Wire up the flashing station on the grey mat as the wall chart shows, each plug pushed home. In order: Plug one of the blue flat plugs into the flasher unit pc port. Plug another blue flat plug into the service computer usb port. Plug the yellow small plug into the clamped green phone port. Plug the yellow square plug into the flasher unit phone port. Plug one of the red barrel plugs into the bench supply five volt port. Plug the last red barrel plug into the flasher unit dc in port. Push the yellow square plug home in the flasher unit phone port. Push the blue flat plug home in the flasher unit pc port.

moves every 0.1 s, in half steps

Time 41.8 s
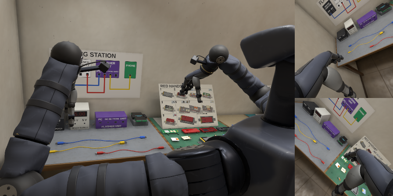C516 R553559472500600500451500587096t515488623i521606624m504606625r487607622l472604602e631551472 L442566403500600500549500413096t515512623i521394624m504394625r487393622l472396602e446578331

hold
Lm500502500
Li498500500m500519499r500511501l500502501
Li496500500m500544485r500542494l502524507
Li495500500m501554462r502563467l506554496
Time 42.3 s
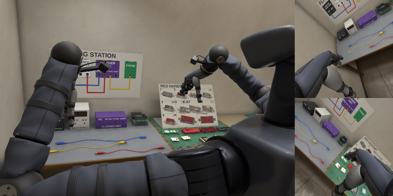C516 R553559472500600500451500587096t515488623i521606624m504606625r487607622l472604602e631551472 L442566403500600500549500413090t515512623i519395624m504419622r487412622l472404606e446578331

Lm502539457r503548448l507560467
Li498500500m501515471l505536455
Ll501509467
Lm501501494l500499486
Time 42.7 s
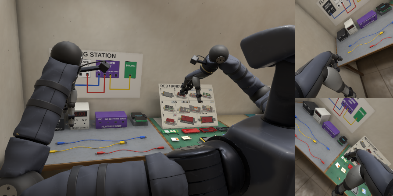C516 R553559472500600500451500587096t515488623i521606624m504606625r487607622l472604602e631551472 L442566403500600500549500413072t515512623i515395624m506456579r490460571l479462565e446578331

Lm501500496r500500498l500499496
Lr500500496l500499497
Lm500500499r500499497
Re502498500 Lr500500498e500496494
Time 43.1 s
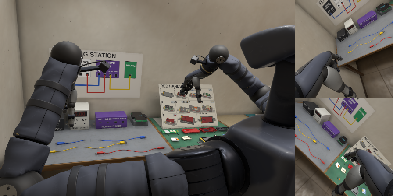C516 R553559472500600500451500587096t515488623i521606624m504606625r487607622l472604602e631551472 L442566403500600500549500413072t515512623i515394624m506456575r490460567l478461560e446578331

Re504496500 Le502492490
Re504494502 Le502492488
R502502500e506492502 Le502490486
Re506492500 L502502500e505488482
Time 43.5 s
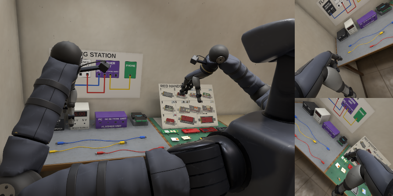C516 R553559472500600500451500587096t515488623i521606624m504606625r487607622l472604602e632549473 L442566403500600500549500413072t515512623i515394624m506456575r490460567l478461560e446576328

Re506490502 Le505486480
Re506488500 Le505484480
Re508488500 Le505480478
Re508486500 Le505478476
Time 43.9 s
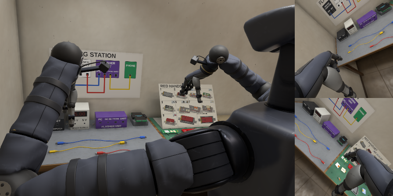C516 R553559472500600500451500587096t515488623i521606624m504606625r487607622l472604602e634547473 L442566403500600500549500413072t515512623i515394624m506456575r490460567l478461560e447572324

Re508484500 Le507476474
Re508484500 L500502500e507474474
Re508484500 Le507474474
R500502500e508484500 Le507474478
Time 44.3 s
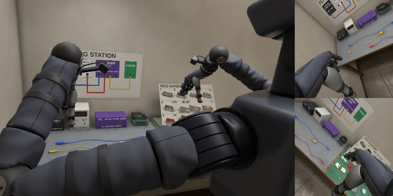C516 R553559472500600500451500587096t515488623i521606624m504606625r487607622l472604602e636544473 L442566403500600500549500413072t515512623i515394624m506456575r490460567l478461560e448566318

Re508484500 Le509474478
Re508482498 Le509470478
Re510480498 Le509470478
Re508482498 Le509472480
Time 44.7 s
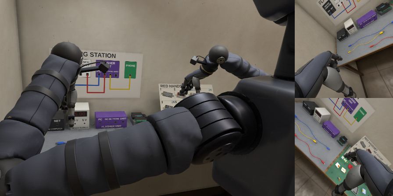C516 R553559472500600500451500587096t515488623i521606624m504606625r487607622l472604602e637539473 L442566403500600500549500413072t515512623i515394624m506456575r490460567l478461560e450560314

Re508482498 Le508474484
Re508482498 Le508476486
Re508482498 Le508478488
Re506482498 Le510480488
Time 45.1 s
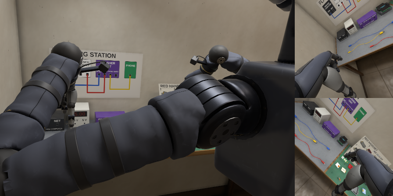C516 R553559472500600500451500587096t515488623i521606624m504606625r487607622l472604602e639535472 L442566403500600500549500413072t515512623i515394624m506456575r490460567l478461560e452554310

Re508480496 Le510480488
Re508480496 Le510480490
Re506482496 Le510480490
Re506482496 L500498500e510480490
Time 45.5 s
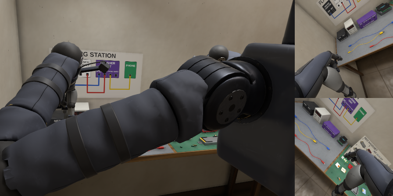C516 R553559472500600500451500587096t515488623i521606624m504606625r487607622l472604602e641531472 L442566403500600500549500413072t515512623i515394624m506456575r490460567l478461560e454550308

Re506480496 Le510480492
Re506480496 Le512480492
Re506478496 Le512478490
Re506478496 Le512478492
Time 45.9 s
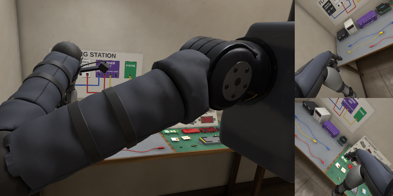C516 R553559472500600500451500587096t515488623i521606624m504606625r487607622l472604602e642526471 L442566403500600500549500413072t515512623i515394624m506456575r490460567l478461560e457545306

Re506480494 Le512480492
R500498500e504482496 Le512480494
Re504484496 Le508484494
Re504488498 Le506486496
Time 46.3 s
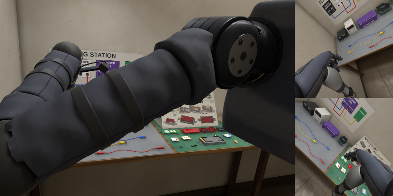C516 R552559472500600500451500587096t515488623i521606624m504606625r487607622l472604602e643522470 L442566403500600500549500413072t515512623i515394624m506456575r490460567l478461560e459541305

Re502490498 L500498500e506488496
R500498500 Le504488498
hold
Re502494498 Le504496498
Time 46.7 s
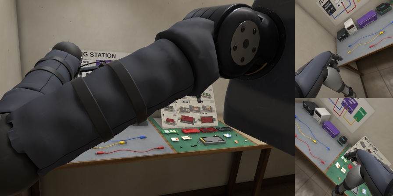C516 R552559472500600500451500587096t515488623i521606624m504606625r487607622l472604602e643521469 L442566403500600500549500413072t515512623i515394624m506456575r490460567l478461560e460539305

hold
hold
hold
hold
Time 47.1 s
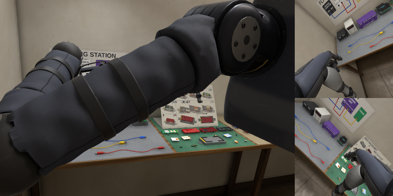C516 R553559472500600500451500587096t515488623i521606624m504606625r487607622l472604602e644520469 L442566403500600500549500413072t515512623i515394624m506456575r490460567l478461560e461538304

B501500499
B507500492
L500498500 B519500478
R500502506 L500500506 B533499462
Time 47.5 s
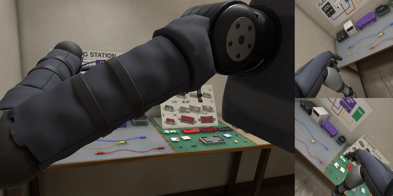C516 R555558474500600501453499589096t515488623i521606624m504606625r487607622l472604602e645520471 L442565409500600501546501411072t515512623i515394624m506456575r490460566l478461560e458538311

R500506512 B545498449
L500504516 B553497441
R502504510 B558497436
L504498502 B560496434
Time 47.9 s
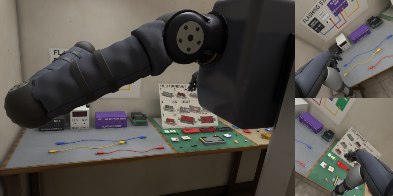C516 R568559500500600500470500595096t515488623i521606624m504606625r487607622l472604602e657520478 L445566456500600500530500405072t515512623i515394624m506456575r490460566l478461560e444538355

B558497435
B552497443
B543498452
L500498494 B532499465
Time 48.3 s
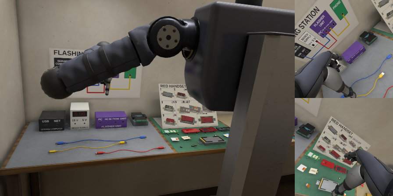C516 R586560522500600500487500599096t515488623i521606624m504606625r487607622l472604602e670520484 L458566501500600499512499401072t515512623i515394624m506456575r490460566l478461560e438538402

L498496490 B519499480
R498494488
R496494488 L496496488
hold
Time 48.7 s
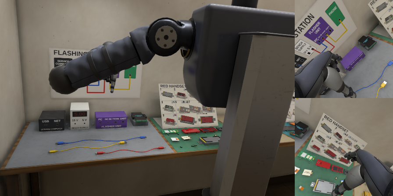C516 R590559525500600500491500600096t515488623i521606624m504606625r487607622l472604602e672520486 L461566509500600500509500400072t515512623i515394624m506456575r490460566l478461560e438538411

hold
hold
R502502506
hold
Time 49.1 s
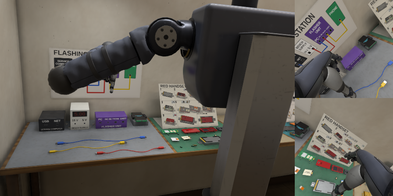C516 R590559526500600500491500600096t515488623i521606624m504606625r487607622l472604602e672520486 L461566509500600500509500400072t515512623i515394624m506456575r490460566l478461560e438538410

hold
hold
hold
L500500500
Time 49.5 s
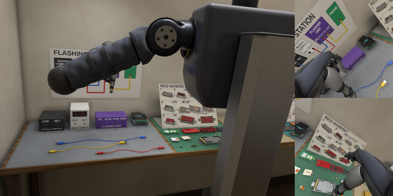C516 R590559525500600500491500600096t515488623i521606624m504606625r487607622l472604602e672520486 L461566508500600500509500400072t515512623i515394624m506456575r490460566l478461560e438538410

L498500496 B501500499
R502500498 L496500490 B503500497
R504500498 L496500486500498500500 B505500495
R506500500500502500500 L497500482 B506500493
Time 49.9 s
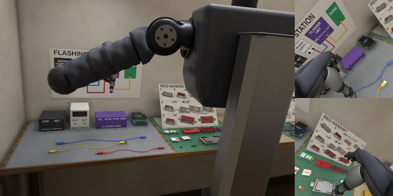C516 R591559526500600500492500600096t515488623i521606624m504606625r487607622l472604602e673520486 L461566508500600500508500400072t515512623i515394624m506456575r490460566l478461560e438538410

R506500500 L495500478500498500500 B507500492
R506500500 L493500474500498500500 B509500490
R506500498500502500500 L491500468500496500500 B511500489
R508500498 L487500464 B511500488
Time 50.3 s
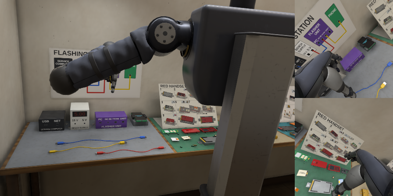C516 R596559529500600500496500600096t515488623i521606624m504606625r487607622l472604602e676520485 L463566510500600500507500400072t515512623i515394624m506456575r490460566l478461560e439539412

L485500460498496500500 B512500487
R506500498 L483500454498494500500 B514500485
R506500498500502500500 L481500451500494500500 B515500484
R506500500 L481500449500496500500 B515500483
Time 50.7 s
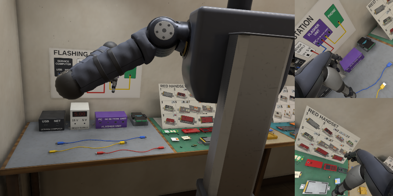C516 R603559533500600500502500600096t515488623i521606624m504606625r487607622l472604602e681520485 L463565510501600501506500400072t515512623i515394624m506456575r490460566l478461560e443543413

R504500500 L480500445498494500500 B515500482
R504500498 L478500443498492502500 B516500482
L476500443500494502500 B516500482
L476502443500494500500 B516500482
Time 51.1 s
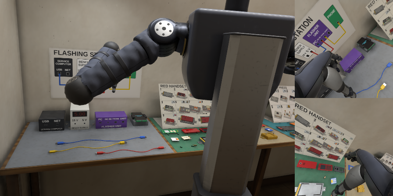C516 R611559538500600500508500600096t515488623i521606624m504606625r487607622l472604602e685520485 L464565511500600501506501400072t515512623i515394624m506456575r490460566l478461560e450547414

R500500500500502500500 L476502443498494500500 B516500481
L476500443498494500500 B516500481
L476500443500492500500 B515500482
L476500445500492500500 B514500483
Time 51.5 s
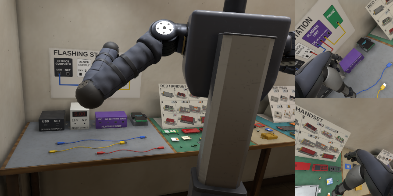C516 R617559542500600500513500599096t515488623i521606624m504606625r487607622l472604602e690520486 L464566511501600500505500400072t515512623i515394624m506456575r490460566l478461560e459550414

R498498498500498500500 L478500445498494500500 B514500484
R498498500 L477500449498494500500 B513500485
R496500502 L479500453500494500500 B512500486
R496500502 L479500457500494500500 B511500487
